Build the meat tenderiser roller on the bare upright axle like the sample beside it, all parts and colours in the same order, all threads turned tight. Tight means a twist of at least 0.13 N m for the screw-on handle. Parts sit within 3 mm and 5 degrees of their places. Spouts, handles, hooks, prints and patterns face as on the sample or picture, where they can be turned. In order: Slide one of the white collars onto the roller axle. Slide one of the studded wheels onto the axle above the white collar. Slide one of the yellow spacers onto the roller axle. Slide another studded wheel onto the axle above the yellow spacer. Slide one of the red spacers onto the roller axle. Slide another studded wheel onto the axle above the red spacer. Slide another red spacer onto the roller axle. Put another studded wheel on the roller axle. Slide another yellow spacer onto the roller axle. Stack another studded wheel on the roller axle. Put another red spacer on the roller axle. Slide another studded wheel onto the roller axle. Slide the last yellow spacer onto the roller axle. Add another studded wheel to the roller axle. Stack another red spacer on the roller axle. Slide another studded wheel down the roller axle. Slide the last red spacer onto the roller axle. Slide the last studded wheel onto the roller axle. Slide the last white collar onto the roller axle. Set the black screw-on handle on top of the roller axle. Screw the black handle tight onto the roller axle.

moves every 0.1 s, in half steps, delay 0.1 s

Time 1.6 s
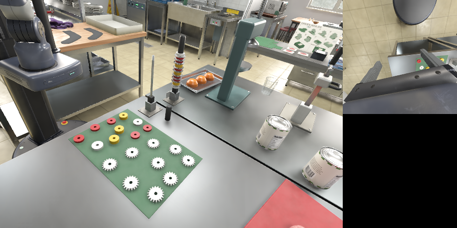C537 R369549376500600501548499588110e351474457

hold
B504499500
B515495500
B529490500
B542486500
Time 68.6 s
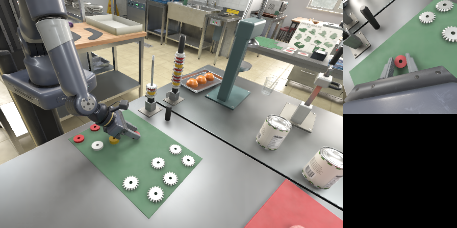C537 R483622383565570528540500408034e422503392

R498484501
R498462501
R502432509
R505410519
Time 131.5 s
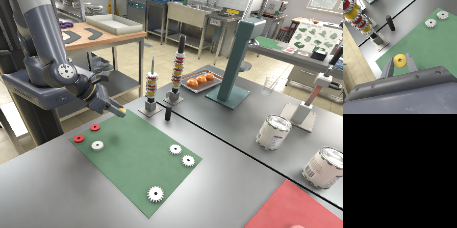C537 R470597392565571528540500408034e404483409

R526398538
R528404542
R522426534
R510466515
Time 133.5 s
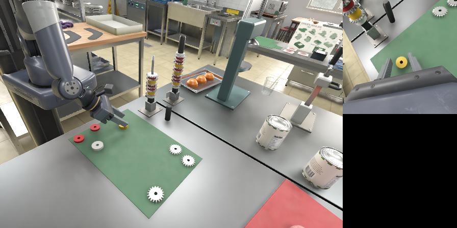C537 R469615394565571528540500408046e414494398

hold
R498500501
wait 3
R500512500
R500526500502500499500
R498530501
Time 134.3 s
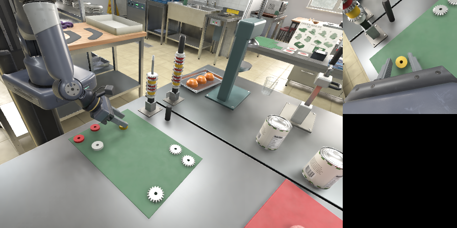C537 R469619394565571528540500408046e416496396

R498524501
R498512501
hold
R498500501
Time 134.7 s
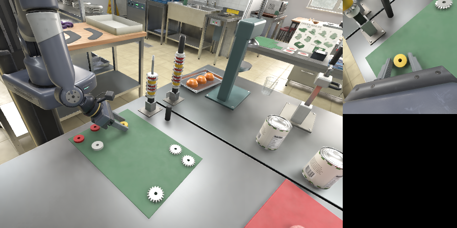C537 R469622394565570528540500408046e417498393

R498500501500500500485
hold
hold
hold
hold
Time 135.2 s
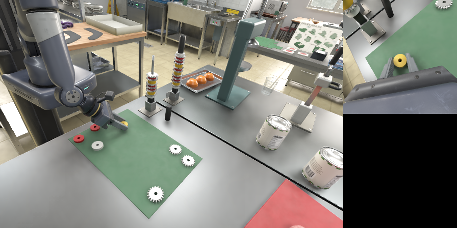C537 R469622394565570528540500408034e417499393

hold
R500498500500500500496
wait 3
R498484501
R498462501
R504434505
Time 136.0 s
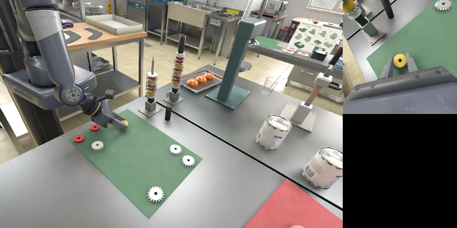C537 R469618394565570528540500408034e416496396

R512412511
R517400518
R517394522
R520396525500500500500
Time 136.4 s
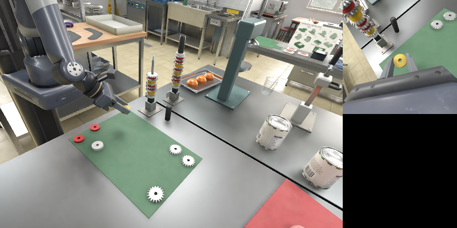C537 R472597397565571528540500408034e406483412

R521398527
R523398533
R524402537
R528406544
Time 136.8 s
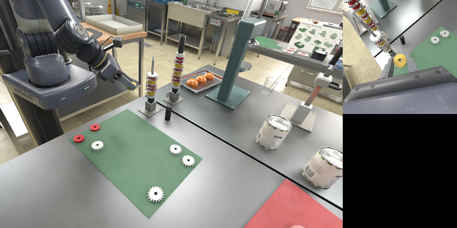C537 R478576404565571528540500408034e394475428

R531408549
R536414555
R540426563
R544448565
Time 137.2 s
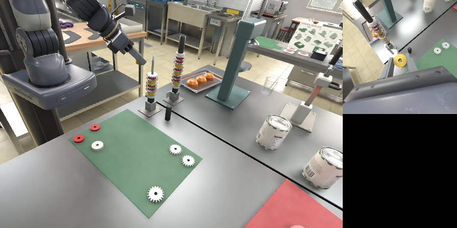C537 R485557417564571528540500408034e385473438

R545470559
R534494542
R522512524
R509518508
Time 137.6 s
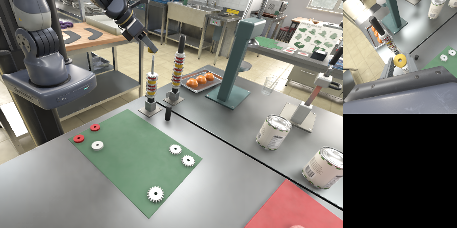C537 R493555426564571528540500408034e387473439

R501516502
R497514500
R497512500
hold
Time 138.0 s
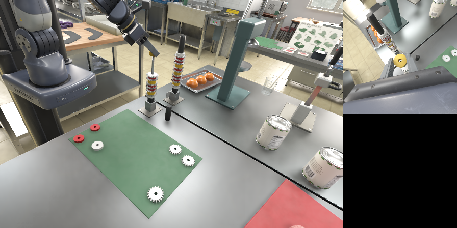C537 R493558427564571529540500408034e389473438

R499500498
hold
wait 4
R499512498
R499530498
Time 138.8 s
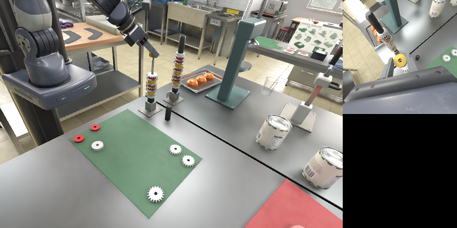C537 R493560427565571528540500408034e389473438

R499554498
R499568498
R496578501
R500554500
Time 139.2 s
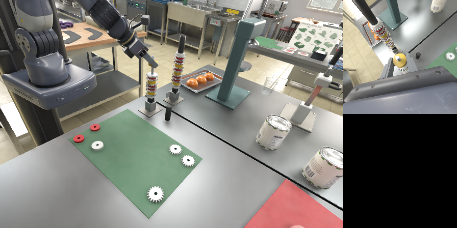C537 R493573427565571529540501408034e397475435

R497530500
R497514500500502500510
R499504498
hold
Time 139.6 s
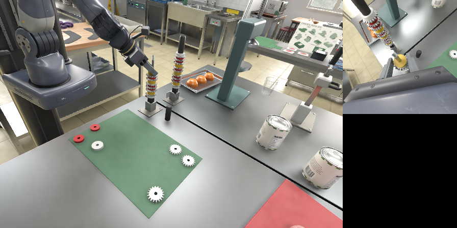C537 R493577427565571528539500408044e400476433

hold
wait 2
R485492494
R469486487
R460482478
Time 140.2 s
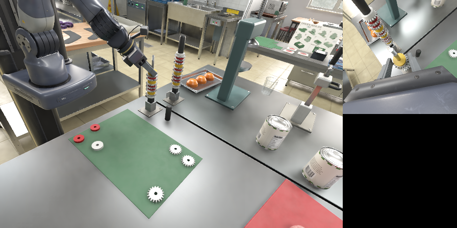C537 R490576425565571528539500408044e397475434

R461486467500500500504
R473494440
R487508416500498500510
R503522401
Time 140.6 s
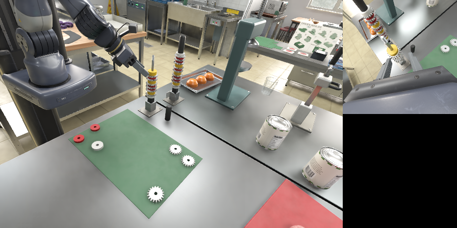C537 R484575413565571528540500408057e395475431

R512530396
R516536395
R519540398
R521544401
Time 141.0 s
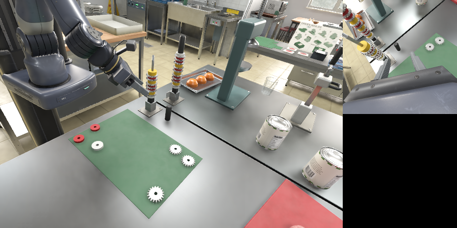C537 R488582390565570529540501408057e406482415

R522546403
R522548403
R522548406
R523550407
